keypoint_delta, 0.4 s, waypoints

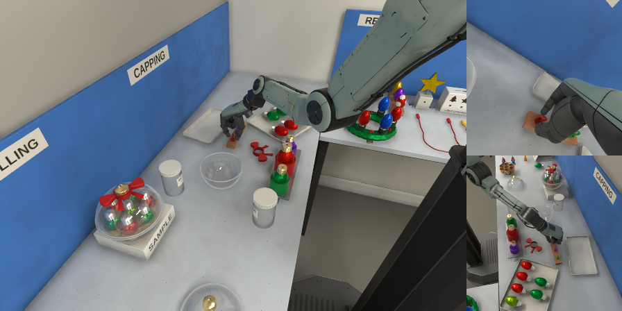R -10 663 920, 0 100 0, -86 0 51, 10, tips 19 35 149, 21 77 150, 8 52 90, -13 48 80. Base. Camera 713, -1 64 77, 100 1 0

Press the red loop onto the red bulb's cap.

R501500501490499503507499493t500509500i500494500m500500500r500500500 B500500500
